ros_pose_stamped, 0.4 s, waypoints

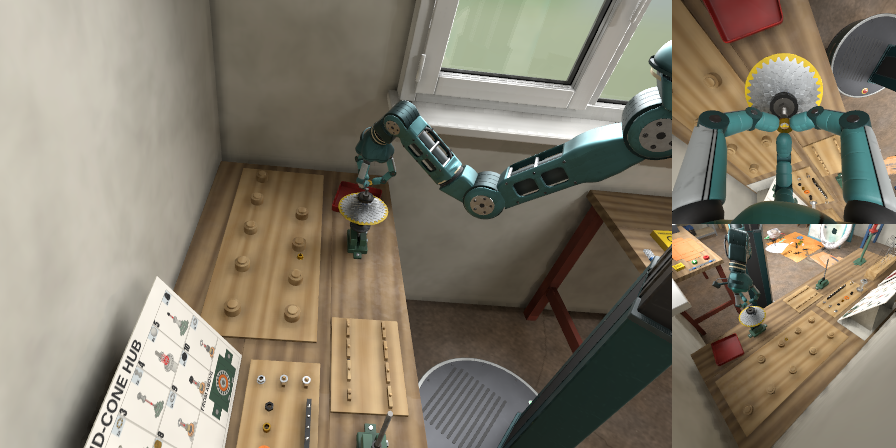R 589 102 229, 0 0 -100, -95 32 0, 16, tips 0 -15 137, 14 8 137, -14 8 137. Base. Camera 76 927 914, 44 -61 -66, -74 -66 11
pose: {position: {x: 0.5894, y: 0.1025, z: 0.2291}, orientation: {x: -0.585, y: 0.811, z: 0.000, w: 0.001}}
gripper: {position: 0.0157}
thumb: {thumb_x: 0.0000, thumb_y: -0.0153, thumb_z: 0.1369}
index: {index_x: 0.0142, index_y: 0.0082, index_z: 0.1365}
middle: {middle_x: -0.0144, middle_y: 0.0083, middle_z: 0.1365}
base: {forward: 0.0000, left: 0.0000, turn_left: 0.000}

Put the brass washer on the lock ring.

pose: {position: {x: 0.5901, y: 0.1038, z: 0.2182}, orientation: {x: -0.585, y: 0.811, z: 0.001, w: 0.000}}
gripper: {position: 0.0007}
thumb: {thumb_x: 0.0000, thumb_y: -0.0104, thumb_z: 0.1339}
index: {index_x: 0.0052, index_y: 0.0032, index_z: 0.1300}
middle: {middle_x: -0.0055, middle_y: 0.0034, middle_z: 0.1299}
